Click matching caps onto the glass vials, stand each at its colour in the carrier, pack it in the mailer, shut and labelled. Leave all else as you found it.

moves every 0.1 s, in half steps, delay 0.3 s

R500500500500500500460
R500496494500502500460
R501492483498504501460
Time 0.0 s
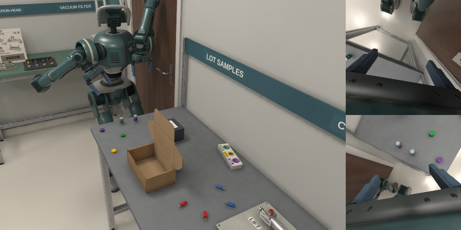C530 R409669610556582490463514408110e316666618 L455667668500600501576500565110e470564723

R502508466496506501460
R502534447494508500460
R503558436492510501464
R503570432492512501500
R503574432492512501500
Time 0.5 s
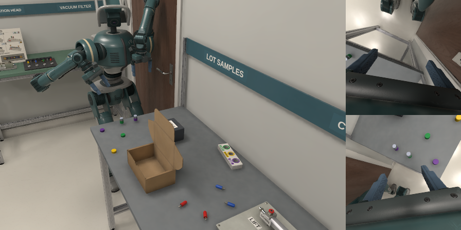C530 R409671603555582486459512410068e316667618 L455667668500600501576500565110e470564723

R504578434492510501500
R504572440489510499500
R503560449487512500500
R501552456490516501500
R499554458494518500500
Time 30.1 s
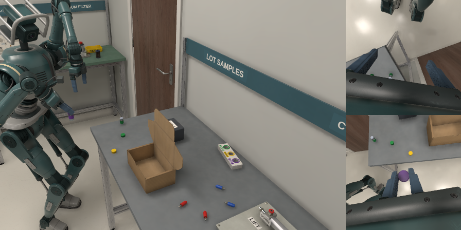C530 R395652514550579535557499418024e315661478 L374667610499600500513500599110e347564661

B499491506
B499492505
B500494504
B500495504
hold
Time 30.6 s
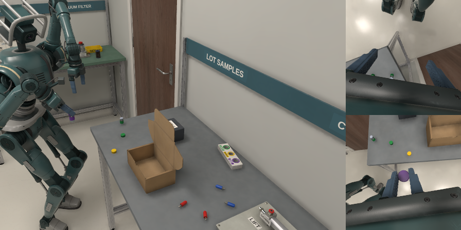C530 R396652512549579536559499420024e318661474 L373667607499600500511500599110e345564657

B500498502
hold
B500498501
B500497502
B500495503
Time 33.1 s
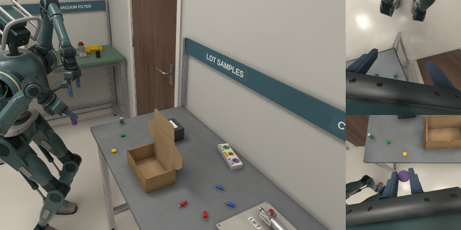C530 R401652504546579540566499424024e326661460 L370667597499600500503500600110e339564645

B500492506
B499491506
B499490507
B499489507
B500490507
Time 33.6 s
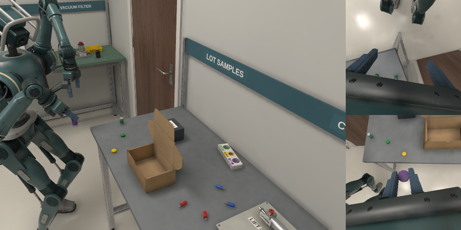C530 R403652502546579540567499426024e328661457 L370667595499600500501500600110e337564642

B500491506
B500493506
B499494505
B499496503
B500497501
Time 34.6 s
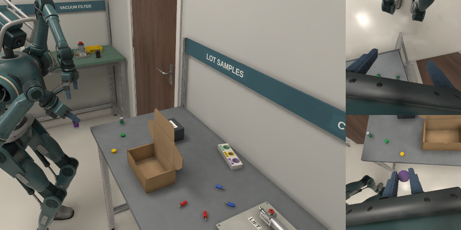C530 R405653499544579542569500428024e332661451 L369667590499600500498500600110e335564637

B501493505
B501491506
B502490507
B502490507
B502490507
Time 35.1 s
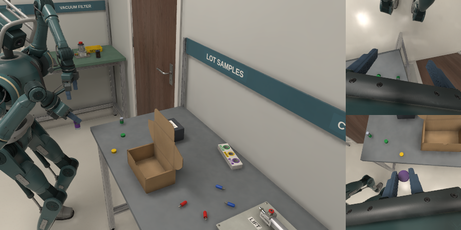C530 R407652498544579543570499429024e334661448 L370667589499600500496500600110e335564634

B501490507
B501490507
B501490507
B501491507
B501492506
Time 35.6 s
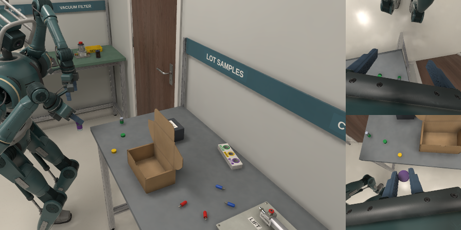C530 R410652495543579544572499431024e339661444 L370667585499600500494500600110e334564629

B501494505
B501495504
B501496503
hold
hold
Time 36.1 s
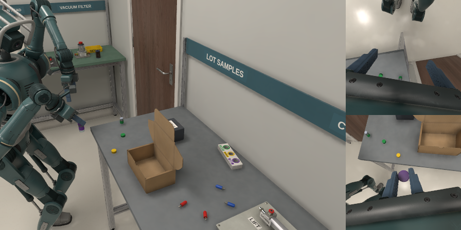C530 R412652493542579545574500432024e342661441 L371667582499600500491500600110e334564626

B500499500
B500497502
B501495503
B501494504
B501493505
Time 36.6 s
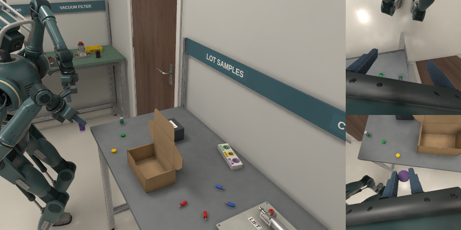C530 R413652493541579545574499433024e343661440 L371667582499600500491500600110e334564625

B501492506
B501491507
B502490507
B502490507
B502490507
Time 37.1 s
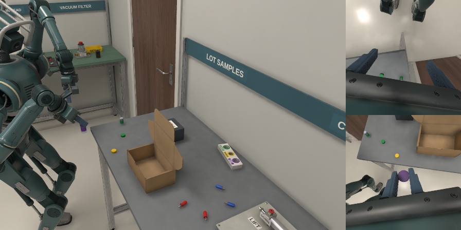C530 R415652491541579546575499434024e347661437 L372667579499600500489500599110e334564622

B501490507
B501490507
B501491507
B501492506
B501493505
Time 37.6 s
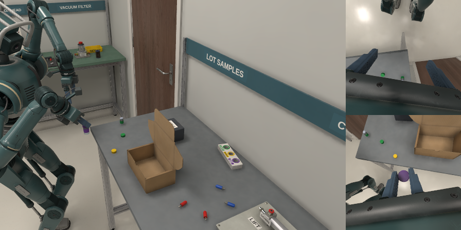C530 R418652489539579547577499436024e351661433 L373667576499600500486500599110e334564618

B501494504
B501495504
B501497503
hold
B500499500
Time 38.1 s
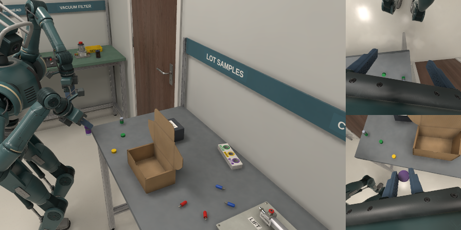C530 R421652487538579548578499438024e355661431 L373667573499600500485500599110e333564615

B500498501
B500496503
B501494504
B501492505
B501491506
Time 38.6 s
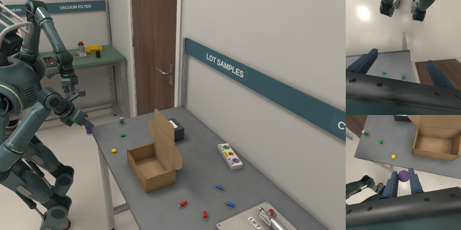C530 R421652487538579548579499438024e356661430 L373667573499600500484500599110e333564614

B501490507
B502490508
B502490507
B502491507
B501491506
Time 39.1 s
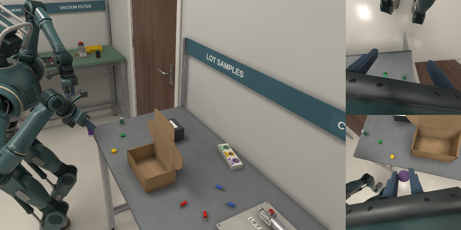C530 R424652485537579549580499440024e360661426 L374667570499600500482500598110e333564610

B501492505
B501494504
B501496503
hold
hold
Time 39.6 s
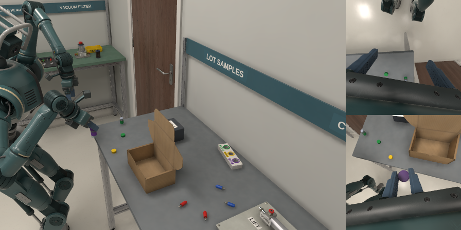C530 R427652483536579549581499442024e364661423 L375667567499600500480500598110e334564606

B500499501
B500497503
B499495504
B499493504
B500492505
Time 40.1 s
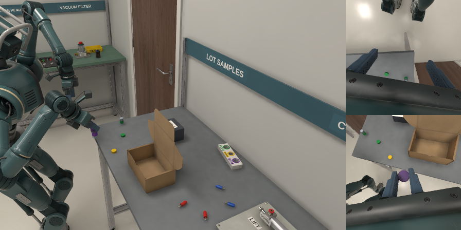C530 R428652483536579550582499442024e365661423 L376667567499600500479500598110e334564605

B500491506
B500491507
B500490507
B500490507
B500490507
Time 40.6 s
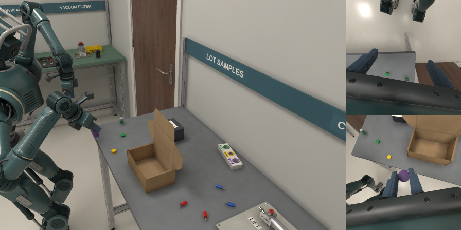C530 R430653481535579550583500444024e368661420 L376667564499600500477500597110e333564602

B500490507
B500490507
B499491506
B499492505
B500493505
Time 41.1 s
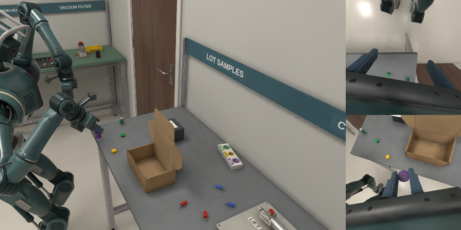C530 R433652479533579551584499446024e373661416 L376667560499600500474500597110e333564597

B500494504
B500496503
B500498502
hold
B500499500
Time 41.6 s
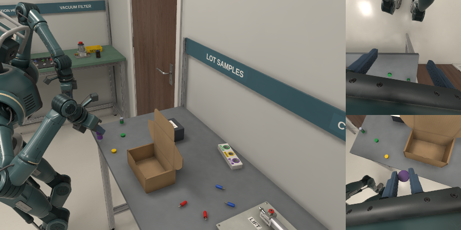C530 R434653478532579552585500447024e375661414 L377667558499600500473500596110e332564594

B500497501
B500496503
B500494504
B500493505
B500492505
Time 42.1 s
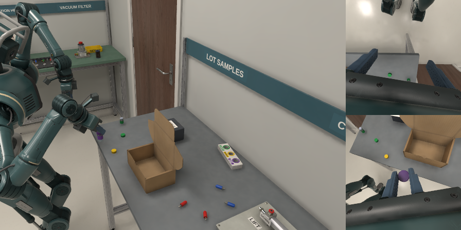C530 R435652477532579552585499448024e376661413 L377667557499600500472500596110e332564593

B500491506
B499490507
B499490507
B500490507
B500489507
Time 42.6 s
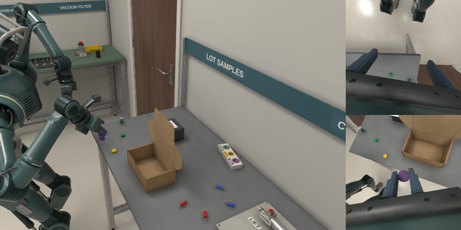C530 R437652476531579553586499450024e380661410 L377667554499600500470500595110e332564589

B500490507
B500491507
B500492506
B500492505
B500493504
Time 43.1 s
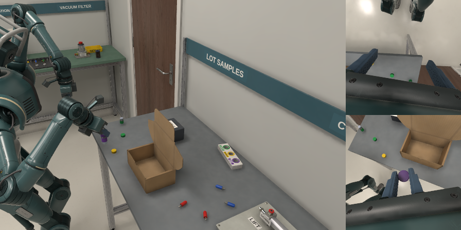C530 R440652474530579554588500452024e384661407 L378667551499600500468500595110e332564584

B500495503
B500497502
hold
B500499501
B500498502
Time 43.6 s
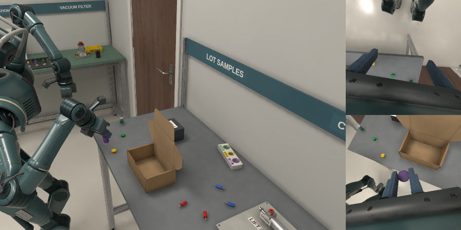C530 R441652473529579554588499453024e387661405 L379667548499600500466500594110e332564582

B499497503
B499495503
B500494504
B500492505
B500491506
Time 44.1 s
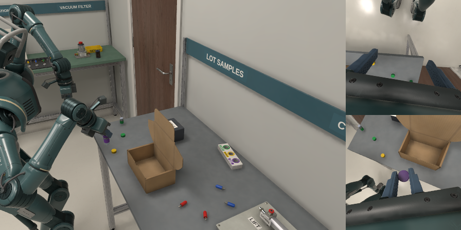C530 R442652472529579554589499454024e388661404 L379667548499600500466500594110e332564580

B500490506
B500490507
B500490507
B500490507
B500490507
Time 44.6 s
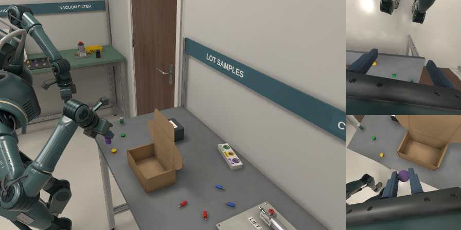C530 R444652471527579555590499456024e392661401 L380667545499600500464500593110e332564576

B499490507
B499491506
B500492506
B500493505
B500495504
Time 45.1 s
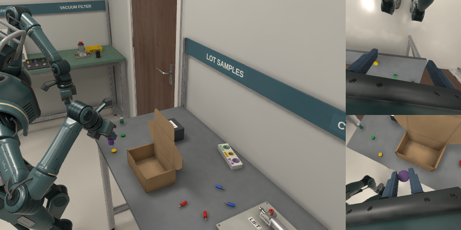C530 R447652469526579555591500458024e396661398 L380667541499600500461500592110e332564572

B500496503
hold
hold
B500499500
B500497502
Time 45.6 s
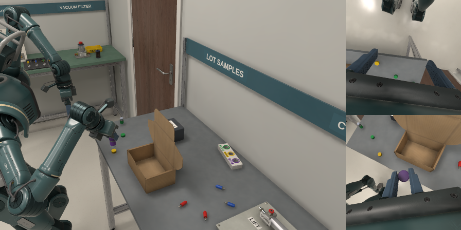C530 R449652468525579556591499459024e399661397 L381667540499600500460500592110e332564570

B500496503
B500494504
B500493505
B500492506
B499491506
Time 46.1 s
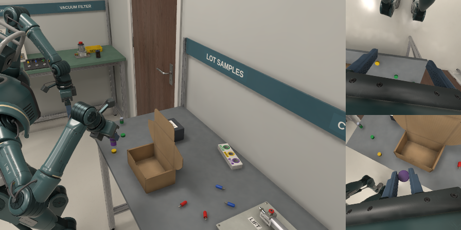C530 R450652468525579556592499460024e400661396 L381667539499600500459500591110e332564568

B499490506
B500490507
B500490507
B500490507
B500490507
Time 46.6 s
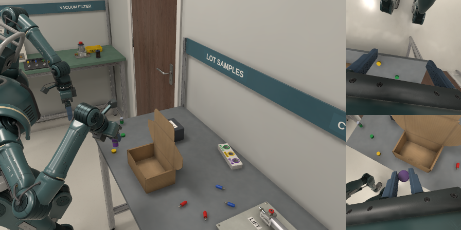C530 R452652466524579556593499462024e404661393 L382667535499600500457500590110e332564564

B500490507
B500491506
B500492505
B500494504
B499495503
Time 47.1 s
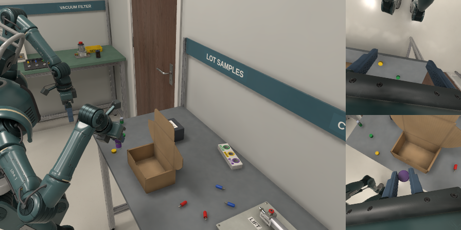C530 R455652465522579557594500465024e409661391 L383667532499600500455500589110e333564559

B500497502
hold
B500499501
B499498502
B500497502
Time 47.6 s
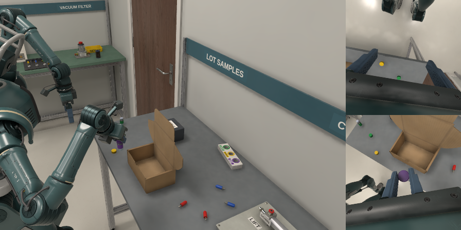C530 R456652464521579557594499466024e411661389 L384667531499600500454500589110e333564557

B500495503
B500494504
B500493506
B500491506
B500490506
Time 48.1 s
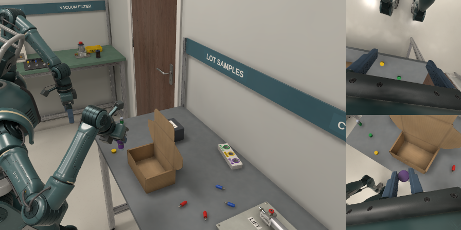C530 R457653464521579557594500466024e413661388 L384667530499600500453500588110e333564556

B500490507
B500490507
B499490507
B499490507
B500490507
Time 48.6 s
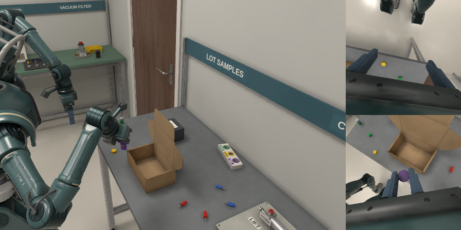C530 R460652462519579558595499469024e418661386 L386667527499600500451500587110e334564551

B500491506
B500492506
B500493505
B500494504
B500496502
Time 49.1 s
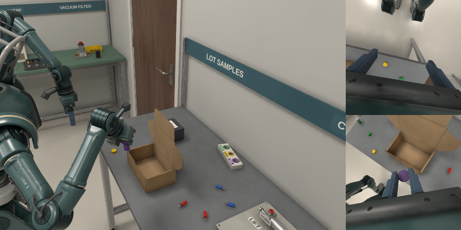C530 R463653461518579558596500471024e422661384 L387667523499600500449500586110e335564547

B500498502
hold
B500499501
B500497501
B500496502
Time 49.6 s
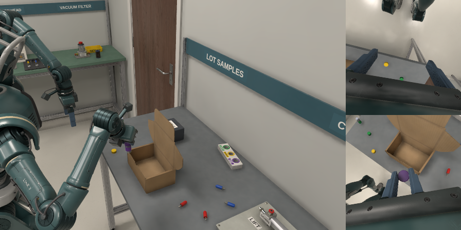C530 R464652461517579559596499472024e424661383 L387667522499600500448500585110e335564545

B500494504
B499493505
B499492506
B500491506
B500490507
